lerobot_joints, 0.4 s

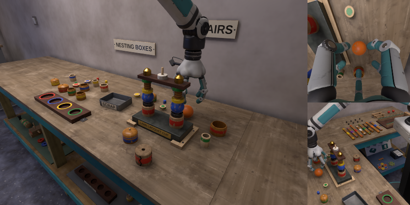R joints 1 59 67 0 54 51, 735 -8 100, -1 0 -100, 61 -79 -1, 78, tips 0 -47 146, 45 -15 146, 27 37 146, -28 38 147, -45 -14 147. Torso joints 786. Base. Camera 232 -396 387, 57 69 -45, 77 -64 -1
{"j1.pos": 0.9, "j2.pos": 59.4, "j3.pos": 66.5, "j4.pos": 0.3, "j5.pos": 54.4, "j6.pos": 51.1, "grip.pos": 49, "thumb_x.pos": 0.0, "thumb_y.pos": -46.8, "thumb_z.pos": 146.4, "index_x.pos": 44.5, "index_y.pos": -14.7, "index_z.pos": 146.4, "middle_x.pos": 27.2, "middle_y.pos": 37.4, "middle_z.pos": 146.4, "ring_x.pos": -27.7, "ring_y.pos": 38.2, "ring_z.pos": 146.7, "little_x.pos": -44.5, "little_y.pos": -14.2, "little_z.pos": 146.5, "t1.pos": 786.2, "forward.pos": 0.0, "left.pos": 0.0, "turn_left.pos": 0.0}

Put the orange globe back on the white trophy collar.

{"j1.pos": 0.8, "j2.pos": 61.0, "j3.pos": 66.4, "j4.pos": 0.2, "j5.pos": 52.4, "j6.pos": 48.1, "grip.pos": 49, "thumb_x.pos": 0.0, "thumb_y.pos": -46.8, "thumb_z.pos": 146.4, "index_x.pos": 44.2, "index_y.pos": -14.7, "index_z.pos": 146.3, "middle_x.pos": 27.0, "middle_y.pos": 37.3, "middle_z.pos": 146.4, "ring_x.pos": -27.3, "ring_y.pos": 37.7, "ring_z.pos": 146.7, "little_x.pos": -44.2, "little_y.pos": -14.2, "little_z.pos": 146.5, "t1.pos": 786.2, "forward.pos": 0.0, "left.pos": 0.0, "turn_left.pos": 0.0}
